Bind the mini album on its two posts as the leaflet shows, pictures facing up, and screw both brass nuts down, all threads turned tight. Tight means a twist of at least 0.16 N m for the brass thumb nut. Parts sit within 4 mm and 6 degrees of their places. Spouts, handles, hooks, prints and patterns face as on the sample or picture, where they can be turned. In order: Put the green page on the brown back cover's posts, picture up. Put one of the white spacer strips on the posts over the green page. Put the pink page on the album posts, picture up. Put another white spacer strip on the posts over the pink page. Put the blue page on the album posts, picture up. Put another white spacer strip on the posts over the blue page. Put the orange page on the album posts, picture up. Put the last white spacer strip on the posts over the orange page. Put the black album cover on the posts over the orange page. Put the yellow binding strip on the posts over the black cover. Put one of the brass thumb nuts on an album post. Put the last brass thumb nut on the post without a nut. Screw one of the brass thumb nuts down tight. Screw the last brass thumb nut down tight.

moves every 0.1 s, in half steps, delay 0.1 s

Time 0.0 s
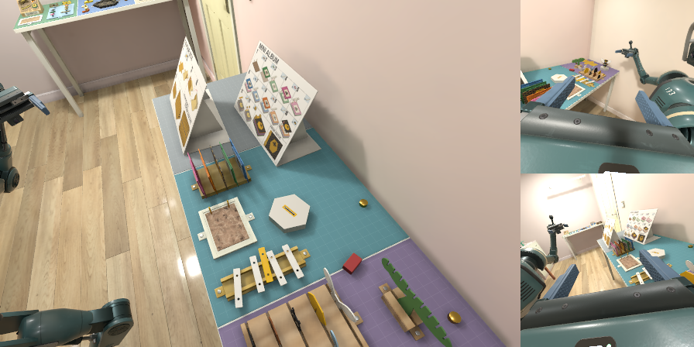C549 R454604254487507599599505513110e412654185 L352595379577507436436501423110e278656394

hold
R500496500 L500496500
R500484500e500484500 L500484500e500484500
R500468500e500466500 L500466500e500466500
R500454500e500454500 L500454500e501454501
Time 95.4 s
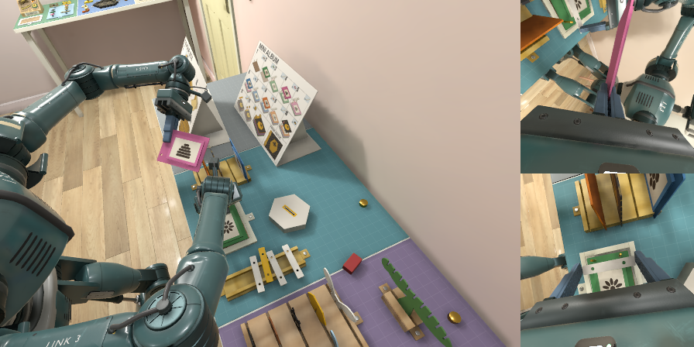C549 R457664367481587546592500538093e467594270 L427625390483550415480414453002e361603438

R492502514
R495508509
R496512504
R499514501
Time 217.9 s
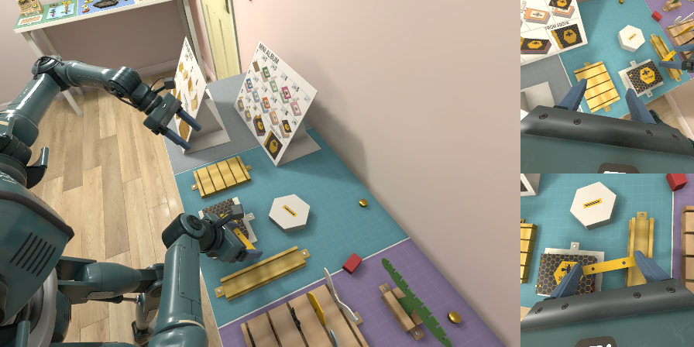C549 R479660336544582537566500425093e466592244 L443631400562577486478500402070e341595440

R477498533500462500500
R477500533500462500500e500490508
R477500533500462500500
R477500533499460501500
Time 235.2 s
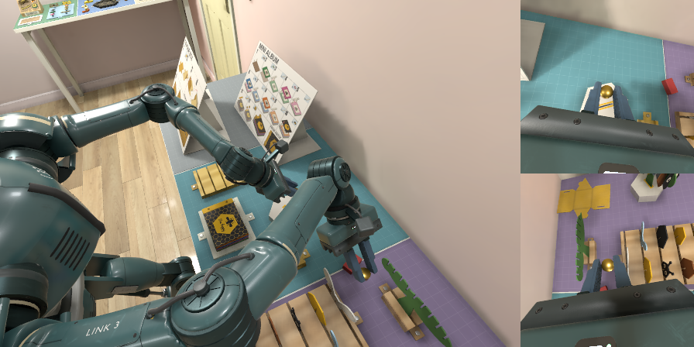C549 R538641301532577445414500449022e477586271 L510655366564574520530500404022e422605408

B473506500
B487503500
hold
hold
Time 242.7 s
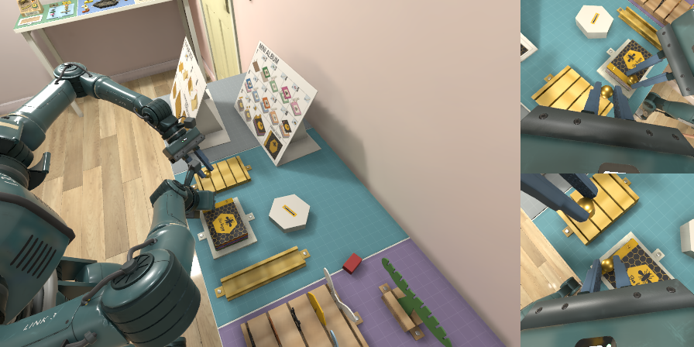C549 R449663367513584552599492488022e462581276 L449653385553574459439500421022e353601440

R497504500
R500504500
hold
hold
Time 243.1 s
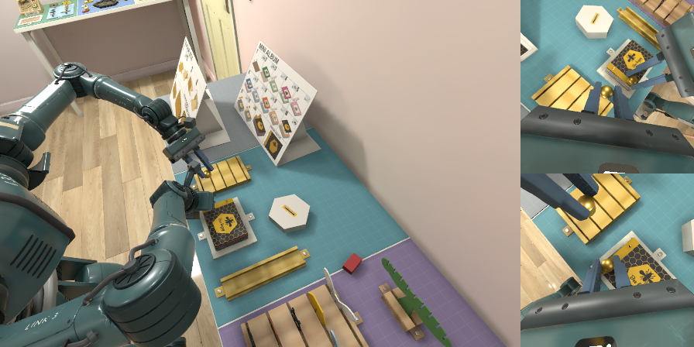C549 R449664367513584552599492488022e462581276 L449653385553574459439500421022e353601440

R500500500
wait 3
R500502500
R500506500
R500508500
R500508500
R500508500
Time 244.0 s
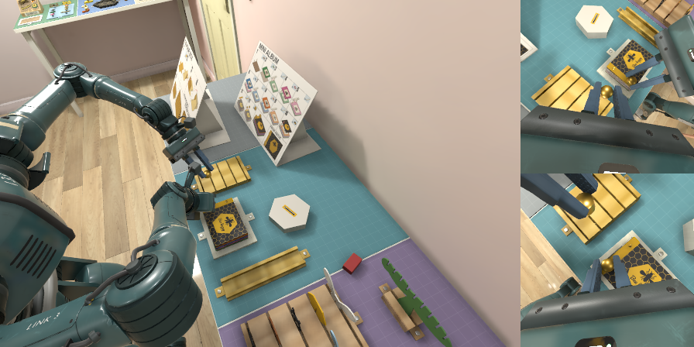C549 R449665367513584552599492488022e463582276 L449653385553574459439500421022e353601440

hold
hold
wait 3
R499504499499500499512
hold
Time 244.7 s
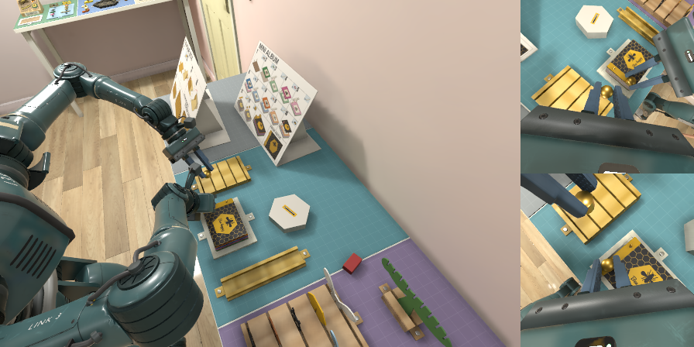C549 R449666367513584552599492488022e463583276 L449653385553574459439500421022e353601440

hold
hold
hold
R500502500500500500500
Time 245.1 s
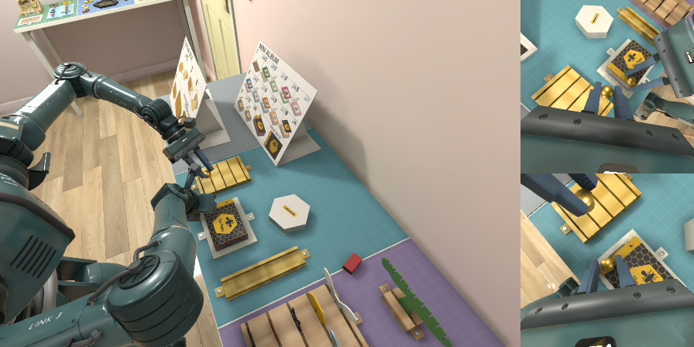C549 R449666367514584552599491488034e463583276 L449653385553574459439500421022e353601440

R500488497e497486497
R498466490e495470487
R505458477504500501500e501472460 L504502493
R523470461514500502500e513494425 L512510481
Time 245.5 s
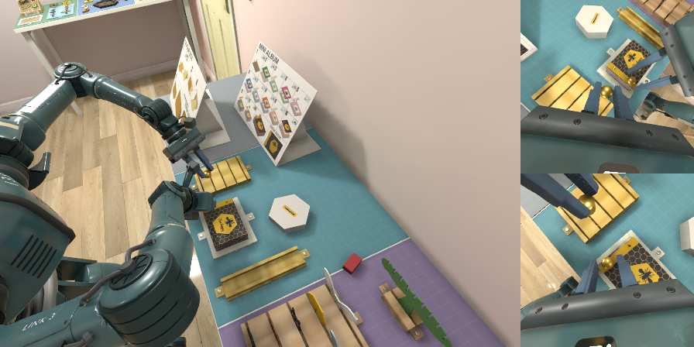C549 R448662365514584552599491488034e462580275 L450653385553574459439500421022e353601440

R541488448524498503481e519522397 L519516471
R553502440531498505500e517546376 L523516470
R550508443531498505500e507554384 L523516470
R544510450526500505500 L520518470
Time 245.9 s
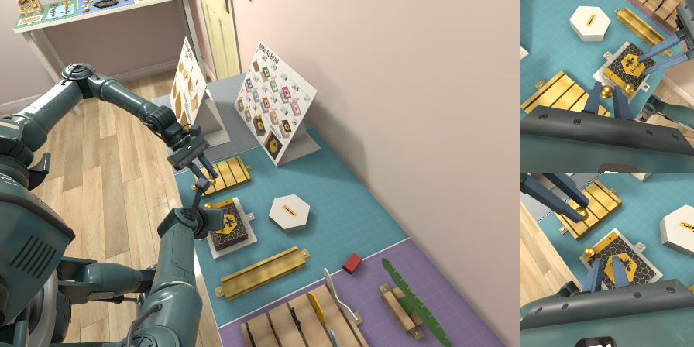C549 R458659354512573567599496487015e465584255 L454656379553574459439500421022e359602439

R533510465519500504500 L516518474
R520516478511500502500 L512522481
R511520491507500501500 L510522490
R504522498 L504522496
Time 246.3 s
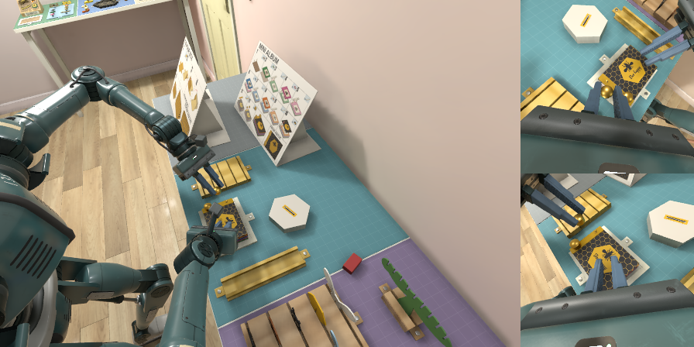C549 R464662347510565575599500487015e465592239 L457660374553574459439500421022e366604437

R501524499 L500518500
R500524500
R500518500 L500502500
R500510500
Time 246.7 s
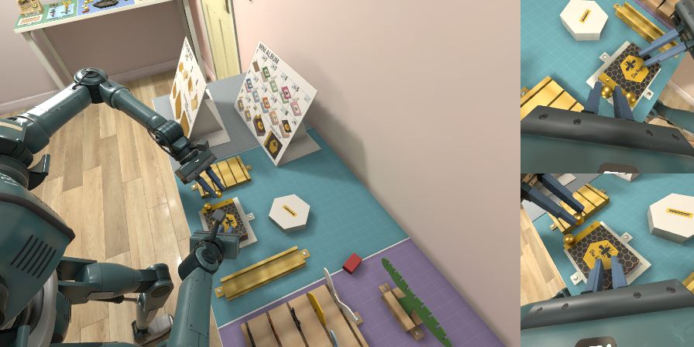C549 R465667347510564576599500487015e465598238 L457663374553574459439500421022e367605437

hold
L500500500
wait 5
L503500500
L504500501
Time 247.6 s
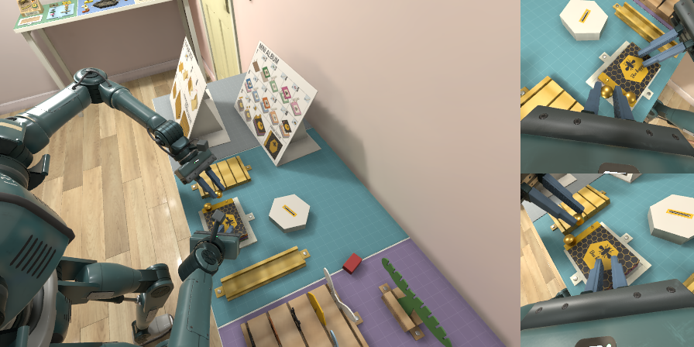C549 R465667347510564577599500487015e465599238 L457663374553574459439500421022e367605437

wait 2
L500500500
hold
L507502496
R499508499 L515502490
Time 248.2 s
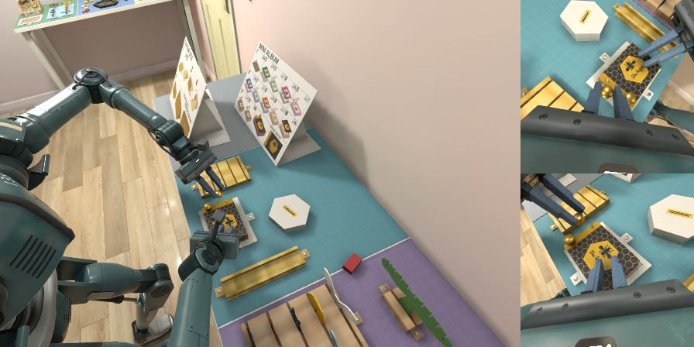C549 R465667347510564577599500487015e465599238 L457663374553574459439500421022e367605437

L519502485
L518502487
L517504488
L515504490
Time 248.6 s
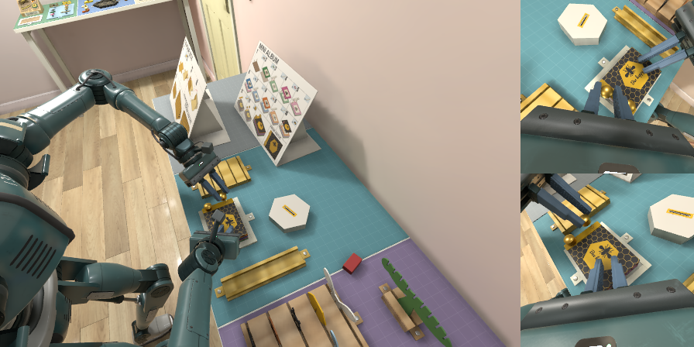C549 R465667347510564576599500487015e465599238 L461664371553574459439500421022e371606435

L511504491e513498495
Le508494497
L501502501
hold
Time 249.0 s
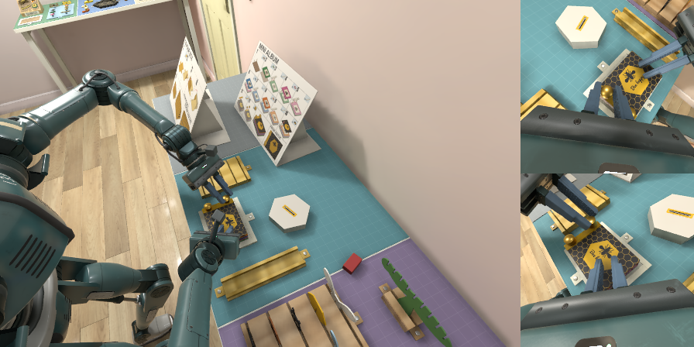C549 R465667347510564576599500487015e465599238 L463664369553574459439500421022e374605434

hold
hold
L501502501
L501504501
L501506499
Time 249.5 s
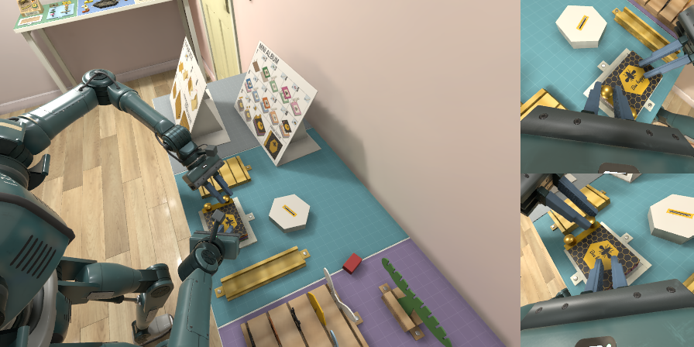C549 R464667347510564576599500487015e465599238 L463665370553574459439500421022e374605434

L501508499
L500510500
L500514500
hold
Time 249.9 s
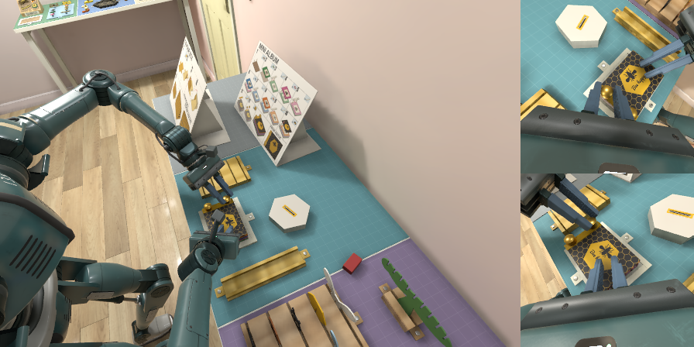C549 R464667347510564576599500487015e465599238 L463665370554574459439500421022e374606434

hold
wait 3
L500508500500500500512
hold
hold
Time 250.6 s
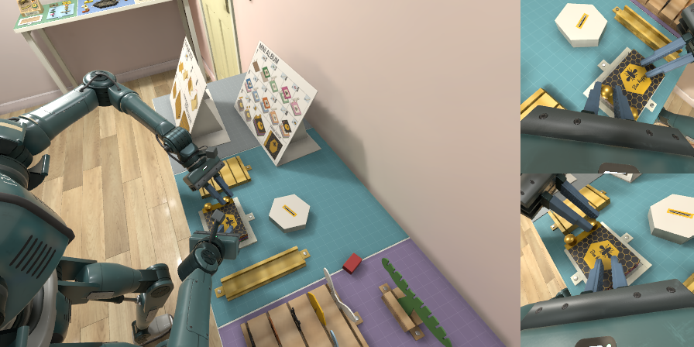C549 R464667347510564576599500487015e465599238 L463666370554574459439500421023e374606434

L503500500
L501500501502498504500
L501500501502492510500
L501500501505486515500
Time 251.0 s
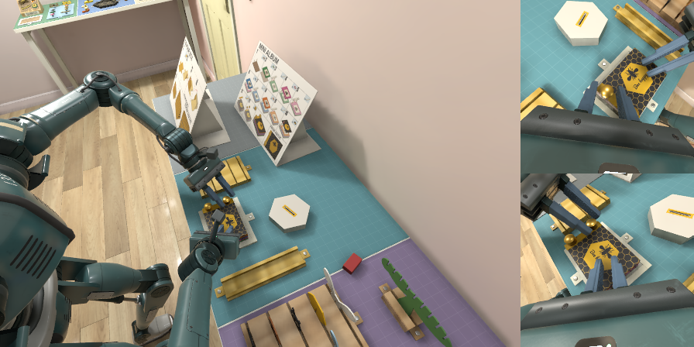C549 R464667347510564576599500487015e465599238 L463667370553575460440500420034e375607434

L501502501506482520500
L501502501508478524500
L499502501508476527500
L499502501508476527500
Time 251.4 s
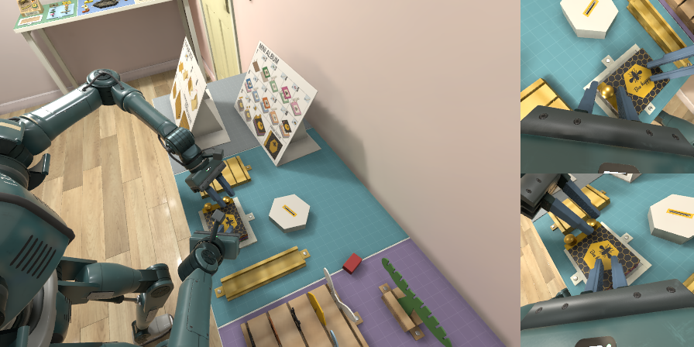C549 R464667347510564576599500487015e465599238 L463667370547583470451496413034e380604432

L499502501508478524500
L499502501508478524500
L499500501508476527500
L500500500508476527500
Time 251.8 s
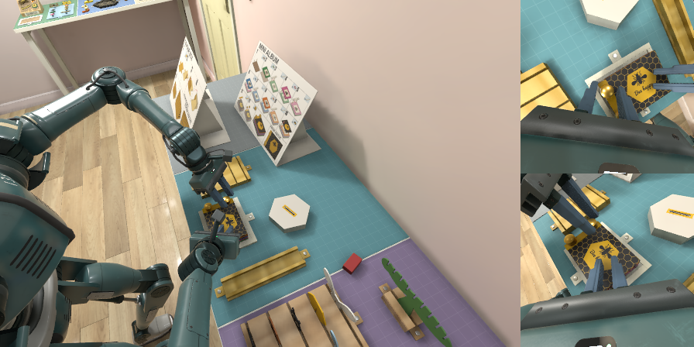C549 R464667347510564576599500487015e465599238 L463667370535592482468494406034e387601428

L500500500508478527500
L499502501508478527500
L497500500508478524500
L497500500506478522500
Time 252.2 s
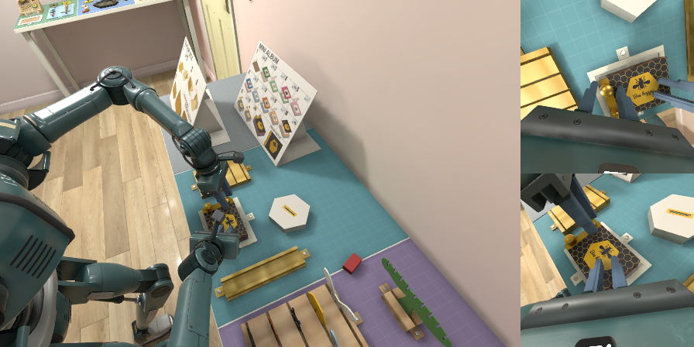C549 R464667347510564576599500487015e465599238 L463667371518598492486495401034e395598421

L499500501506480520500
L500500500506484517500
L500500500505488513500
L500500500502492510500
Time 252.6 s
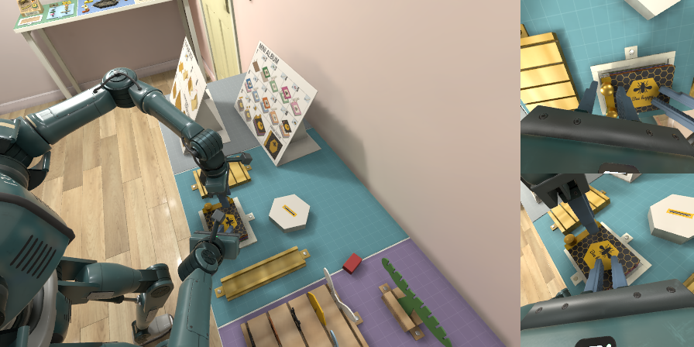C549 R464667347510564576599500487015e465599238 L462667371504600499501499400034e401597416

L500500500
hold
hold
hold
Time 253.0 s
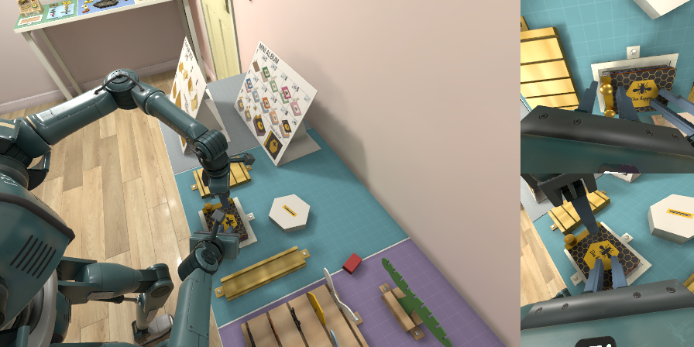C549 R464667347510564576599500487015e465599238 L462667370500600500504500400034e402597414

hold
hold
hold
L499504501500500500497
L500508503500500500483
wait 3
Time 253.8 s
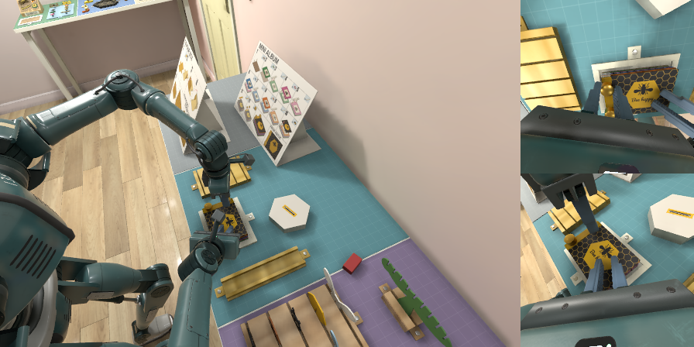C549 R464667347510564576599500487015e465599238 L462668371500600500504500400022e402597415

L500502500500502500500
L500504500500516500494e503494497
L500504500500536500500
L500506500501566499500
L500506500501594499500
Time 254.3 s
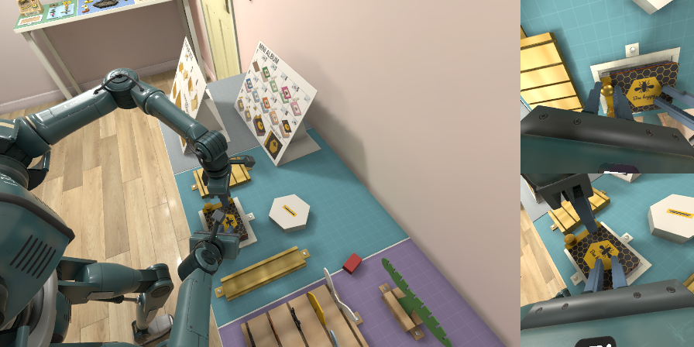C549 R464667347510564576599500487015e465599238 L462668371500600500492500400022e402596415

L500506500501610499500
L500506500503612500500
L500506500503612500500
L500506500500612500500
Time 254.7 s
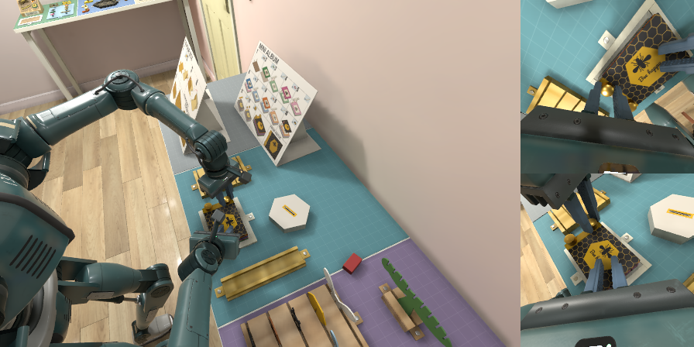C549 R464667347510564576599500487015e465599238 L462668371500600500427500432022e402598415

L500506500500612500500
L500506500501612499500e501498499
L500506500501614499500
L500506500500612500500
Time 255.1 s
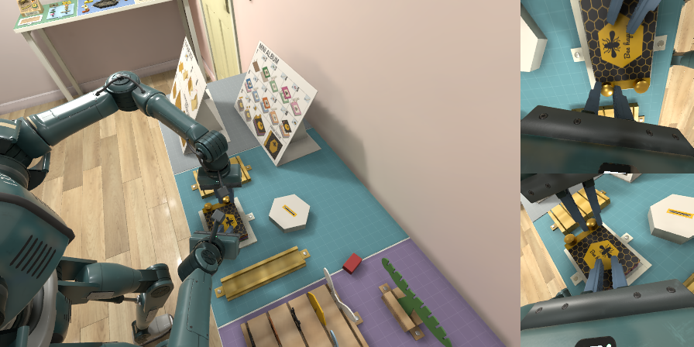C549 R464667347510564576599500487015e465599238 L462668371500600500400500507022e402598415

L500506500500612500500
L500506500500612500500
L500506500500614500500
L500506500500612500500
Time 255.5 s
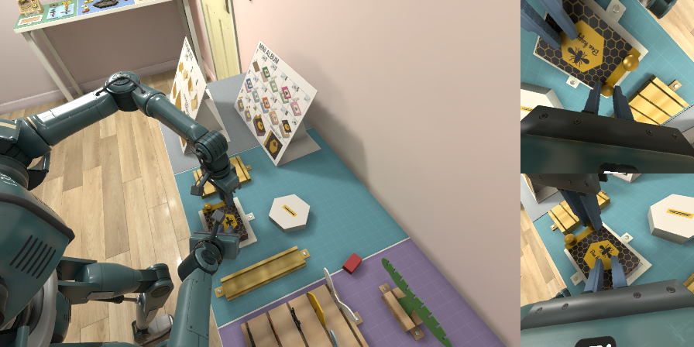C549 R464667347510564576599500487015e465599238 L462668371500600500436500577022e402599415

L500506500500612500500
L500506500499610499500
L500506500499596499500e500500500
L500506500500576500500
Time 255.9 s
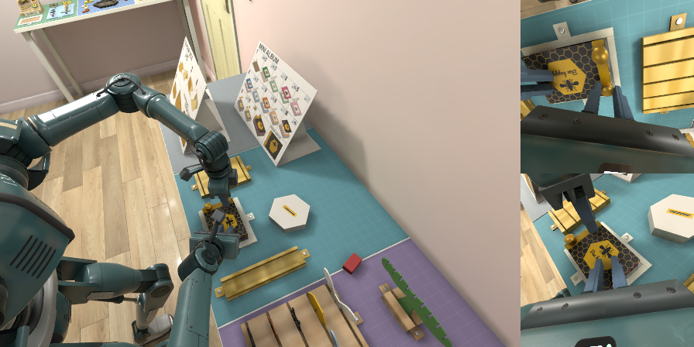C549 R464667347510564576599500487015e465599238 L462668371500600500512500599022e402600415

L500506500500546500500
L500506500500518500500
hold
hold
